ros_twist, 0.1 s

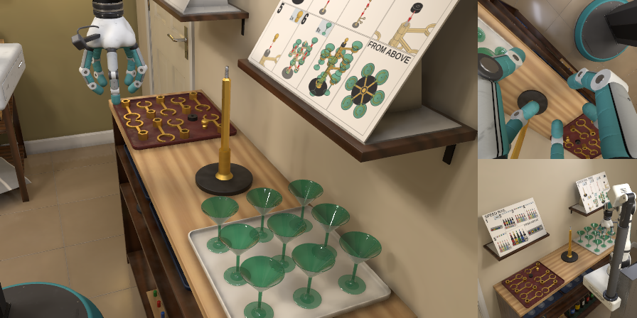R 428 -232 1225, 0 0 -100, 0 100 0, 93, tips 0 -74 147, 33 -11 147, 27 36 147, -27 36 147, -33 -11 147. Base. Camera 457 -1225 1587, 22 85 -49, 97 -23 4

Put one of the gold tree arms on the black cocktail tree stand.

twist: {linear: {x: 0.000, y: 0.004, z: 0.001}, angular: {x: 0.00, y: 0.00, z: 0.00}}
gripper: {position: 0.093}
thumb: {thumb_x: 0.000, thumb_y: 0.000, thumb_z: 0.000}
index: {index_x: 0.000, index_y: 0.000, index_z: 0.000}
middle: {middle_x: 0.000, middle_y: 0.000, middle_z: 0.000}
ring: {ring_x: 0.000, ring_y: 0.000, ring_z: 0.000}
little: {little_x: 0.000, little_y: 0.000, little_z: 0.000}
cmd_vel: {linear: {x: -0.023, y: 0.250}, angular: {z: 0.00}}
